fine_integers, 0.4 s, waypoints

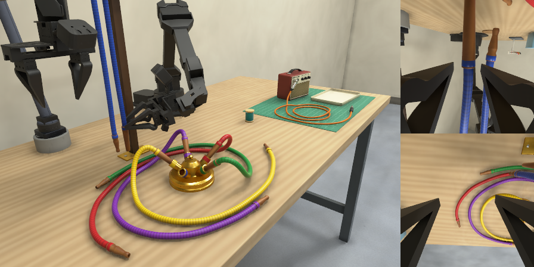R 338 -109 235, -4 -2 -100, 0 100 -2, 66. L 310 57 123, -49 -85 -21, 87 -50 0, 32. Camera 880 -373 378, -57 72 -39, 79 61 -4
33781,-10862,23452,30,-30970,367,6600,30960,5721,12317,17716,10250,-14314,3234

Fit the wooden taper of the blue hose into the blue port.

33778,-10867,23438,30,-30971,370,6600,30095,4252,10863,17379,10377,-14704,3235
